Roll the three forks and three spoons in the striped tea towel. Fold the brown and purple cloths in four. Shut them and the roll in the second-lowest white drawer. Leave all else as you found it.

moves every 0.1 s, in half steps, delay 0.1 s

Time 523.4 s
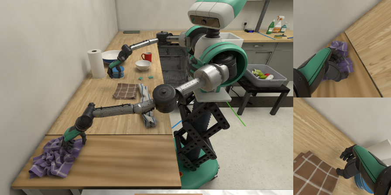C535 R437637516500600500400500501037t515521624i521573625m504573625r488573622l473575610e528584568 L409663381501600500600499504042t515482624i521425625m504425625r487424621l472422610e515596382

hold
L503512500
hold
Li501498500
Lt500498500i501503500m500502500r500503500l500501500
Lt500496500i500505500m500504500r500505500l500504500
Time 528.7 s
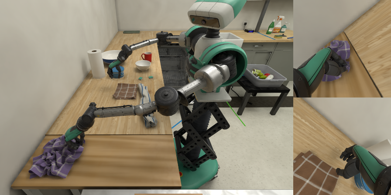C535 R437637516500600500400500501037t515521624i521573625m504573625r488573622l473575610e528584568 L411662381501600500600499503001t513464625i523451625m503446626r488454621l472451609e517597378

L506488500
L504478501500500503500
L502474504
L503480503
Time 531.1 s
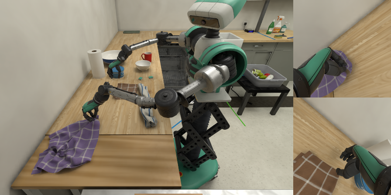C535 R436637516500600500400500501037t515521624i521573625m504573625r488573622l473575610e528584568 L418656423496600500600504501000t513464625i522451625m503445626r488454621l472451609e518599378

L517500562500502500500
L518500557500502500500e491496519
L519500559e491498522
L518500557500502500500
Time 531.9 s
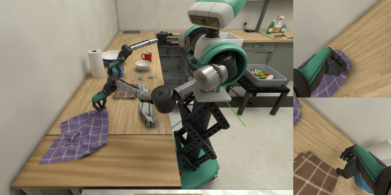C535 R436638516500600500400500501037t515521624i521573625m504573625r488573622l473575610e528584568 L425656445496600500600504499000t513464625i522451625m503445626r488454621l472451609e515601387

hold
L499500510500502500500
L498500523
L499500537
L496504545499500501500
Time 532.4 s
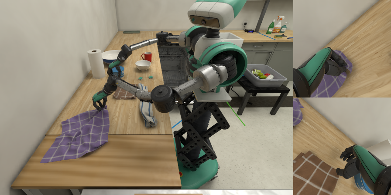C535 R436637516500600500400500501037t515521624i521573625m504573625r488573622l473575610e528584568 L425656447496600501600504498000t513464625i522451625m503445626r488454621l472451609e514601389

L496506551
L496508551500500503500
L495510550
L495514550
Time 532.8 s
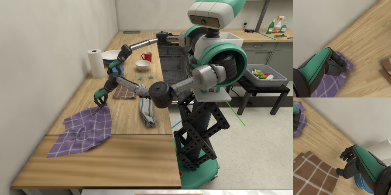C535 R436638516500600500400500501037t515521624i521573625m504573625r488573622l473575610e528584568 L424657457495600500600505498000t513464625i522451625m503446626r487453622l472451609e513601397

L496512540
L497510527
L498506514
hold
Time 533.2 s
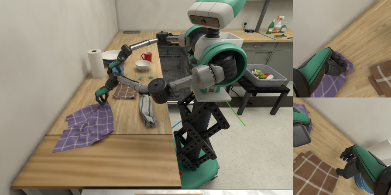C535 R436638516500600500400500501037t515521624i521573625m504573625r488573622l473575610e528584568 L423660466495600500600505498000t513464625i522451625m503446626r487453622l472451609e512602406

hold
hold
L508492497500504500500
L515482495500510500500e497492468
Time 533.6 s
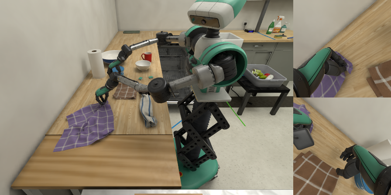C535 R436637516500600500400500501037t515521624i521573625m504573625r488573622l473575610e528584568 L423660466495600500600505498000t513464625i522451625m503446626r487453622l472451609e512602407

L527474492500514500500
L536472490500518500500
L543480488500520500500
L545490490500522500500
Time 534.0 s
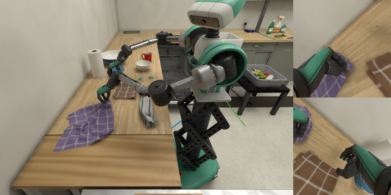C535 R436638516500600500400500501037t515521624i521573625m504573625r488573622l473575610e528584568 L428656465494600500599506489000t513464625i522451625m503446626r487453622l472451609e512601398

L548496490499522499500
L548496490500522497500
L546498488501522499500
L546504488501520499500
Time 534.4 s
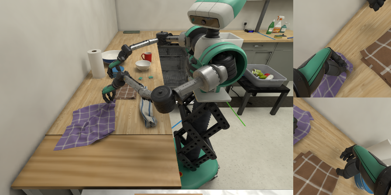C535 R436637516500600500400500501037t515521624i521573625m504573625r488573622l473575610e528584568 L438654463494600501596506474000t513464625i522451625m503446626r487453622l472451609e515602387

L546512488500518500500e518498460
L543516488500518500500e517498464
L534518490500514500500
L524516492500510497500
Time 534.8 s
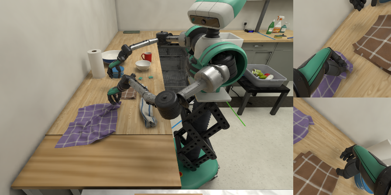C535 R436637516500600500400500501037t515521624i521573625m504573625r488573622l473575610e528584568 L447656460494600502592506461000t513464625i522451625m503446626r487453622l472451609e519602378

L514508497
hold
hold
hold
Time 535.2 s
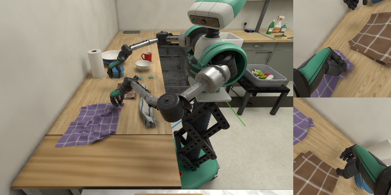C535 R436638516500600500400500501037t515521624i521573625m504573625r488573622l473575610e528584568 L451659459496600502590505457000t513464625i522451625m503446626r487453622l472451609e521603376

Lt503479492i498509496m501505497r500497500l499497501
L499498499t502494497i499495501m501495499r500492500l498490502
L499496499t502512499i500478502m501484500r499476501l499479501
L500494500t502518499i500477501m501481499r499474500l500478500
Lt501521500i499477498m500484499r500481500
